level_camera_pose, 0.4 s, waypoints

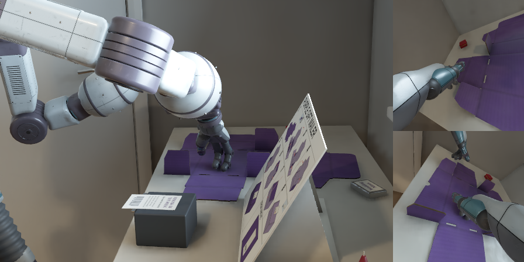R 25 534 1449, -5 99 -15, 44 16 88, 0, tips 83 118 98, 33 100 130, 7 103 136. L -37 498 1752, -3 100 -2, -83 -4 -56, 0, tips 83 -118 98, 33 -100 130, 7 -105 138. Base. Camera 543, -1 27 96, 100 4 0
R506634612495599485544516588000t500500500i500500500m500500500 L491624688497600498417496444000t500500500i500500500m500500500 B500500500

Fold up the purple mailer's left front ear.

R505639611490597479543524587000m501515509 L491628689497600498417496444000
